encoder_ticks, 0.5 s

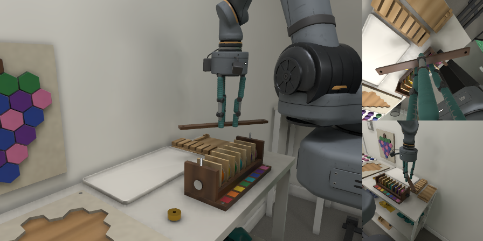R joints -54 88 13 117 -15 56 -43, 405 -41 133, 1 -1 -100, -10 -100 1, 35. Torso joints 745. Base. Camera 53 609 308, 61 -76 -23, -78 -63 0
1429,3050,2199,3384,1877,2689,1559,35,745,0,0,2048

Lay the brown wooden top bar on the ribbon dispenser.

1312,3072,2086,3559,1892,2623,1333,26,745,0,0,2048
